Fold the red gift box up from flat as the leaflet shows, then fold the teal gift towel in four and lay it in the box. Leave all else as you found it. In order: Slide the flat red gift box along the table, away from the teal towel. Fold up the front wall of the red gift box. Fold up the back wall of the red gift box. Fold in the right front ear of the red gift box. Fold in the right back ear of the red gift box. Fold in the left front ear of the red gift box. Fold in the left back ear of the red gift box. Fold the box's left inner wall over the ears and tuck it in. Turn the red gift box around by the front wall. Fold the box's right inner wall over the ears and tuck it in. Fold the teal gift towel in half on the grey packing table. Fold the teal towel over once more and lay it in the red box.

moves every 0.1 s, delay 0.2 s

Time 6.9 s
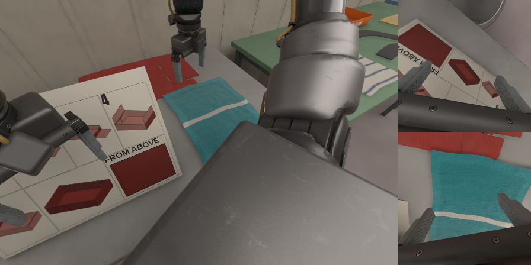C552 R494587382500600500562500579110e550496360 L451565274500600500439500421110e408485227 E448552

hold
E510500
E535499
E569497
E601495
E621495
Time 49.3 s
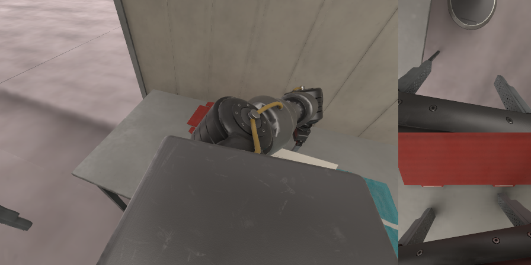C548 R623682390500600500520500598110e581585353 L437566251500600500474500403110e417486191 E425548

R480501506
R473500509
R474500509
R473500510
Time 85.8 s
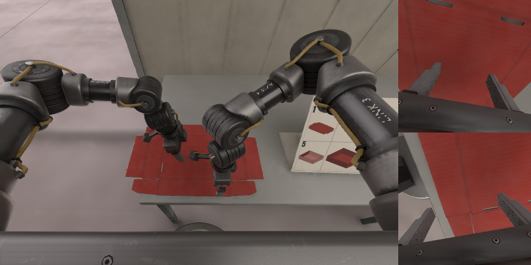C555 R518651304500600504501496600110e563555331 L485653333526597499501500600080e411567326 E500555

hold
hold
hold
R495505500 L503507499
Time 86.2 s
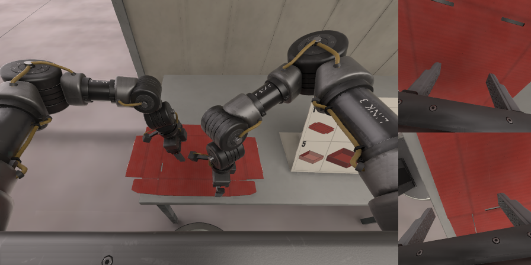C555 R517651304500600504501496600110e562555331 L485653333526597499501500600080e410567326 E500555

R491511500e489506499 L507515499
R488515499e486512498 L510520499
R488516499e487513498 L509519500
R488516499 L505515499
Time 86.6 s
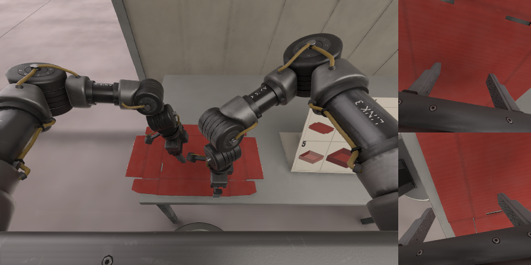C555 R515654304500600504501496600110e559557330 L487658333525597499501500600080e413570326 E500555

R489515499 L502511499
R493512499 L501508500
R496510499 L500508500
R499508500
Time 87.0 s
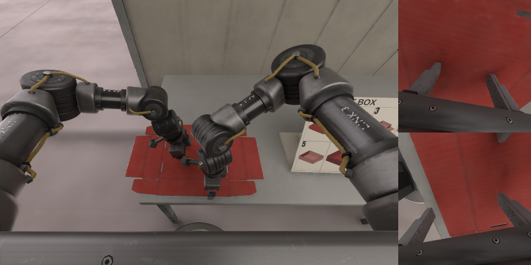C555 R511660303500600504501496600110e556563330 L489662333526597500501500600079e415573326 E500555

R500508501
R501505503 L500506500500500500500
R500502504
R500501505
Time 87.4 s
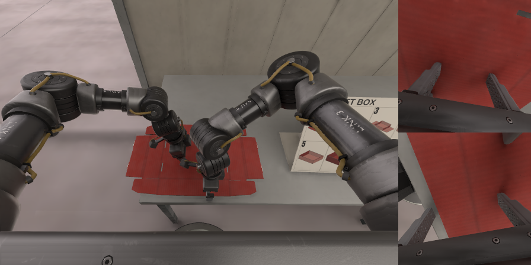C555 R510663303500600504501496600110e556566330 L489662333526597500501500600080e415574326 E500555

R500501506
R500500507
R500500507
hold
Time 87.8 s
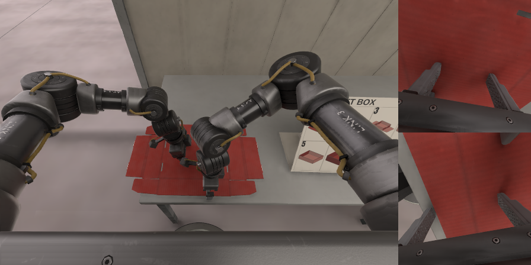C555 R511663305500600504501496600110e557565330 L489662334526597500501500600080e415574327 E500555

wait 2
R500499503
R500498503
R500496503
R500496503
